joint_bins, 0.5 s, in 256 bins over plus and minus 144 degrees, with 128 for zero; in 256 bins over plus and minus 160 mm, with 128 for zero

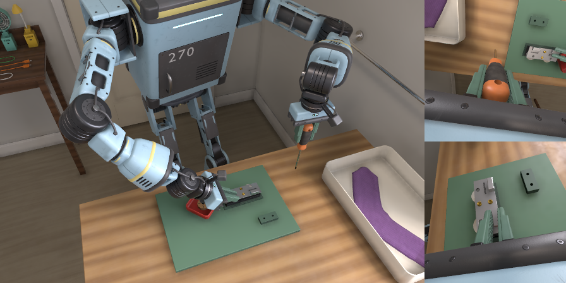R joints 100 33 -130 88 0 15 -108, 492 -88 61, 16 74 -65, 98 -20 0, 10. L joints 96 26 -76 86 -100 100 42, 526 130 248, -1 1 -100, -28 -96 0, 31. Torso joints 481. Base. Camera 993 -451 942, -61 35 -72, 51 86 -1

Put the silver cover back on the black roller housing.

127 128 128 128 128 128 128 0 128 128 128 128 128 128 128 0 128 128 128 128
